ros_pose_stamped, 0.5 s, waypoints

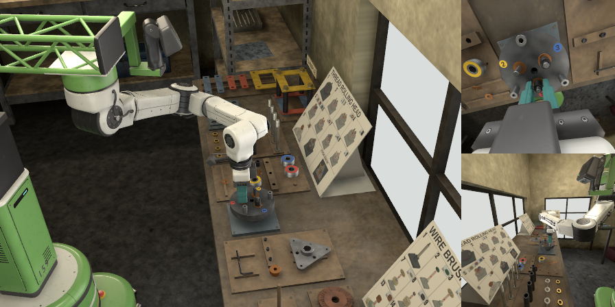R 703 82 898, 0 0 -100, 20 -98 0, 21. Base. Camera 944 -1156 1962, -17 80 -58, 98 18 -5
pose: {position: {x: 0.7035, y: 0.0818, z: 0.8983}, orientation: {x: -0.995, y: -0.100, z: -0.001, w: 0.001}}
gripper: {position: 0.0209}
base: {forward: 0.0000, left: 0.0000, turn_left: 0.000}

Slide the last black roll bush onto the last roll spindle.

pose: {position: {x: 0.7037, y: 0.0819, z: 0.9077}, orientation: {x: -0.995, y: -0.100, z: -0.001, w: 0.001}}
gripper: {position: 0.0247}
base: {forward: 0.0001, left: 0.0000, turn_left: 0.000}
